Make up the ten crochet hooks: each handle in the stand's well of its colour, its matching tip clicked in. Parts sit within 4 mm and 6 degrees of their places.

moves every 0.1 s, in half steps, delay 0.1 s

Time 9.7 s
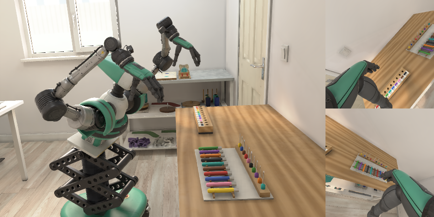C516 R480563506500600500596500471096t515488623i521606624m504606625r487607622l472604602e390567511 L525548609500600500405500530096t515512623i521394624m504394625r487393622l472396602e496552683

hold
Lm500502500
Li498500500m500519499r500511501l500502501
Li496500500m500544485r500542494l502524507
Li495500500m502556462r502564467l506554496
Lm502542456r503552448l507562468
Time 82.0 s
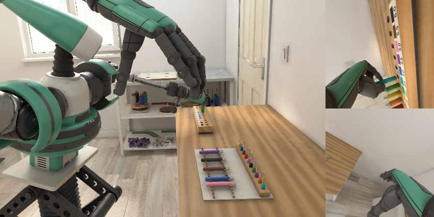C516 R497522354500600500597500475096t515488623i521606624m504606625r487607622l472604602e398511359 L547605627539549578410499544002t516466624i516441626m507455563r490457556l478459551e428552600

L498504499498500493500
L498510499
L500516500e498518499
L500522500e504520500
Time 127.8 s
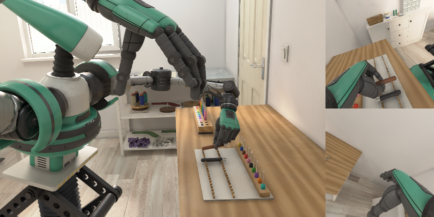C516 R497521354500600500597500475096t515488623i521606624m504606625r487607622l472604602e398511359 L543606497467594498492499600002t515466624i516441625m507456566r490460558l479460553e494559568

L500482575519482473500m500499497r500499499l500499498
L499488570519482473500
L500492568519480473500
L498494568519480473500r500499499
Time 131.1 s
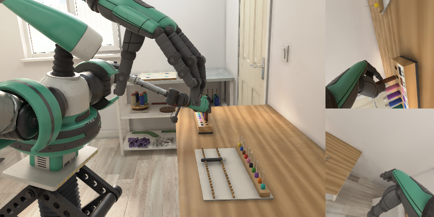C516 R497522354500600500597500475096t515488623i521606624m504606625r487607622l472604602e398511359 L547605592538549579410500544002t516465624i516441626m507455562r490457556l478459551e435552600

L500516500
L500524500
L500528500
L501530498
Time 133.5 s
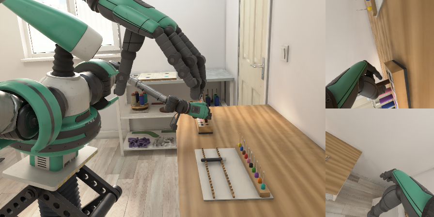C516 R497522354500600500597500475096t515488623i521606624m504606625r487607622l472604602e398511359 L545612589538548579410500544008t515470625i516436626m507456570r490460563l478460557e438552600

L482472427487514519500m500500502r500500502l501500501
L491480428482518525500m500500502r500500502
L495486434481518527500m500500502
L499488440481518529500l500501501e515504499
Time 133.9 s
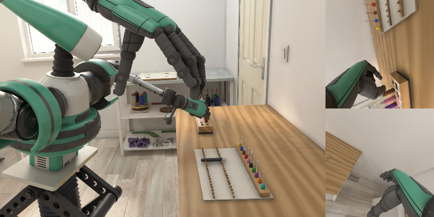C516 R497522354500600500597500475096t515488623i521606624m504606625r487607622l472604602e398511359 L541607574538559571414494551008t515470625i516436626m506456573r490460565l479460559e437551600

L500490442481520529500m500500501
L501492445481520527500
L502494449481518527500
L503496452481518529500
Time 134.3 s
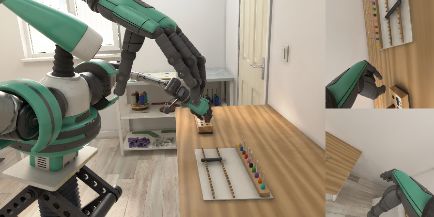C516 R497522354500600500597500475096t515488623i521606624m504606625r487607622l472604602e398511359 L541606561534575557425485564008t515470625i516436626m506456574r490460566l478461560e441552600

L503496452479520528500
L503496452479520528500
L502494454481518527500
L502496454481518527500
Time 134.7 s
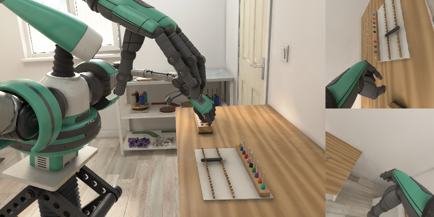C516 R497522354500600500597499475096t515488623i521606624m504606625r487607622l472604602e398511359 L541605552526586543437481575008t515470625i516436626m506456574r490460566l478461560e449552599

L504496455481518527500
L504496455481520529500
L504496455481520529500
L504498455481518527500
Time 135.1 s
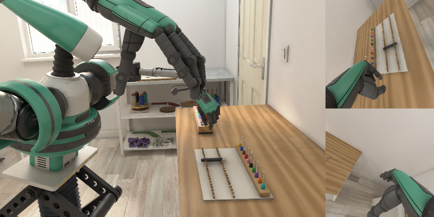C516 R497522354500600500597499475096t515488623i521606624m504606625r487607622l472604602e398511359 L542605541512595529452481585008t515470625i516436626m506456574r490460566l478461560e459552596

L504498455481518527500
L503498452481518527500
L503500452481518529500
L504502450481518529500e554500465
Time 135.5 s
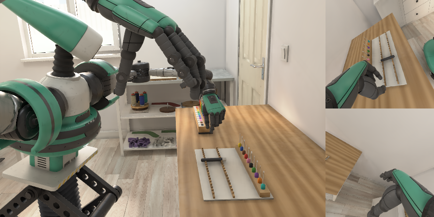C516 R497522354500600500597499475096t515488623i521606624m504606625r487607622l472604602e398511359 L542604530493599513470486594008t515470625i516436626m506456574r490460566l478461560e470553590

L506504449481520527500
L508504445482520525500
L505508442481518527500
L503516439481518527500
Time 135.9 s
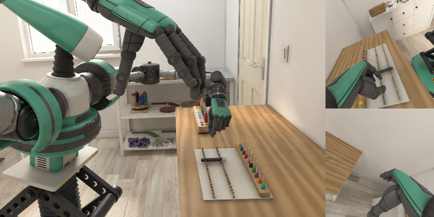C516 R497522354500600500597500475096t515488623i521606624m504606625r487607622l472604602e398511359 L542605518474597502487495599008t515470625i516436626m506456574r490460566l478461560e482554581

L505524436481518527500
L503534439483516523500
L502544454487512517500
L500544472494506511500
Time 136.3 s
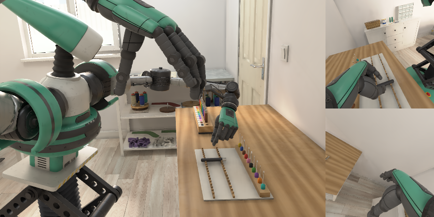C516 R497521354500600500597499475096t515488623i521606624m504606625r487607622l472604602e398511359 L543608506457590494498506600008t515470625i516436626m506456574r490460566l478461560e494559568

L500534489499502504500
L499522497
L499514502
L500508500
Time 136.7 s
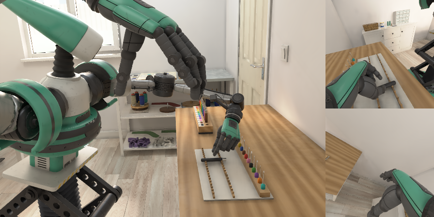C516 R497522354500600500597500475096t515488623i521606624m504606625r487607622l472604602e398511359 L543616501451587493502510599008t515470625i516436626m506456574r490460566l478461560e496564563

hold
hold
hold
L497510501e500496500
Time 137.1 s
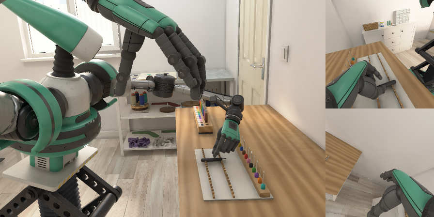C516 R497522354500600500597500475096t515488623i521606624m504606625r487607622l472604602e398511359 L543618501451587493502510600008t515470625i516436626m506456574r490460566l478461560e496564562

L498522499501500498500
L498526499
L500524500
L500516500
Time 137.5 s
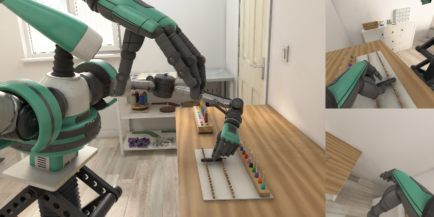C516 R497522354500600500597500475096t515488623i521606624m504606625r487607622l472604602e398511359 L542622501452587493502509600008t515470625i516436626m506456574r490460566l478461560e496565562

L500508500
hold
hold
L500500500
hold
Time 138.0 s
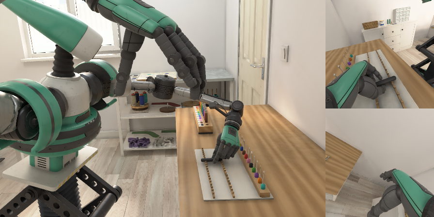C516 R497522354500600500597500475096t515488623i521606624m504606625r487607622l472604602e398511359 L543624501452587493502509600008t515470625i516436626m506456574r490460566l478461560e497566561

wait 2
Lt500494500i500507500
hold
Li501508500
Lt500498499i501505498
Lt500494498i501509497m500500499r500500499l501499499
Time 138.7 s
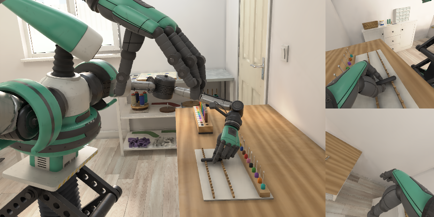C516 R497522354500600500597500475096t515488623i521606624m504606625r487607622l472604602e398511359 L543624501452587493502509600003t515466625i516440627m506456574r490460566l478461560e497566561

Lt501489496i502511495m500500497r500500497l501499497
L499496502
L499488502i502511497m500500497r500500497l501500497
L500476500m500500497r500500497l501500498
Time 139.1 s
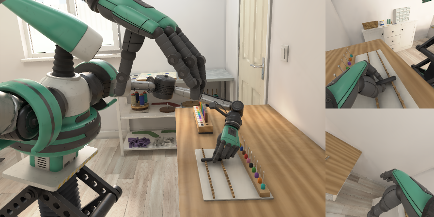C516 R497522354500600500597500475096t515488623i521606624m504606625r487607622l472604602e398511359 L543624501452587493502509600001t515466624i516442626m506456572r490460564l479460557e497566561

L500460500m500500497l501500498
L500448511502496494500i501511496m500500497r500500497l500500498
L498438529510488485500
L498440546515484476500m500500497r500499497l500500498
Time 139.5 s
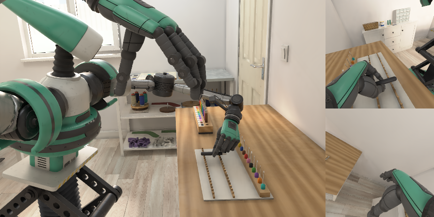C516 R497522353500600500597500475096t515488623i521606624m504606625r487607622l472604602e398511359 L543617502453588493501509600001t515466624i516442626m506456568r490460561l479460555e495563564

L499452555518482475500e455458562
L500466558518482475500m500500497r500499498l500499498
L499476555519480473500
L499482553519480473500m500499498r500499498
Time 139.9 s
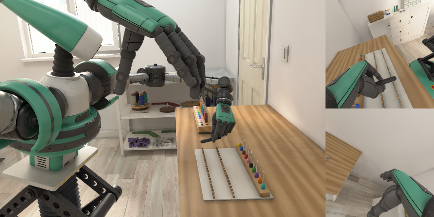C516 R497521354501600500597499475096t515488623i521606624m504606625r487607622l472604602e397511359 L543607513471596499489497599002t515466624i516442626m506456565r490459558l479460553e486555578

L499484553519482473500
L498488551519482473500m500499498r500499499l500499499
L499490549519482473500
L499492549519482473500
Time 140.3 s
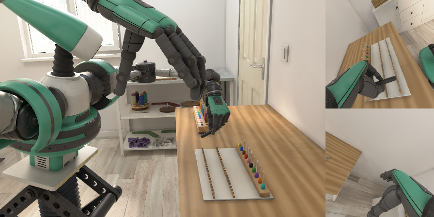C516 R497522354500600500597500475096t515488623i521606624m504606625r487607622l472604602e398511359 L544604524490599510473488596002t515466624i516442626m506455563r490458556l478459552e475552587

L500494547519482473500
L500496547519480473500
L500496547519480473500
L498498546519482473500
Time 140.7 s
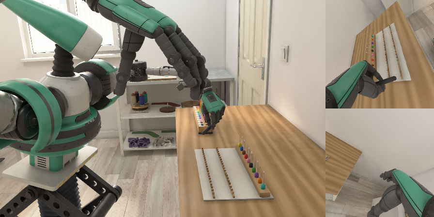C516 R497522354500600500597500475096t515488623i521606624m504606625r487607622l472604602e398511359 L544603535507597523457482588002t515466624i516442626m506455562r490458556l478458551e464552593

L498498544519482473500
L500500545518482475500
L500500547518482475500
L500500547519480473500
